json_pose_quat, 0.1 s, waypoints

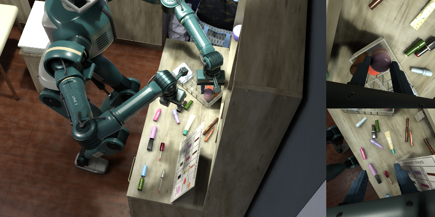R 433 -236 259, 8 25 -96, 96 -30 0, 50. L 559 -44 79, 0 -1 -100, -98 -17 0, 38. Base. Camera 556 -1139 1722, -9 51 -86, 98 18 1
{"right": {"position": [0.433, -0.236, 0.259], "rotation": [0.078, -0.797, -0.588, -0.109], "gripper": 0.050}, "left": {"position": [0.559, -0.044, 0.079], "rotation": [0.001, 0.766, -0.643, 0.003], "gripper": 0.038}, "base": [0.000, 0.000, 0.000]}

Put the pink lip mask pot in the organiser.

{"right": {"rotation": [0.077, -0.795, -0.591, -0.109]}, "left": {"position": [0.559, -0.044, 0.076], "rotation": [-0.002, 0.765, -0.644, 0.000], "gripper": 0.028}}
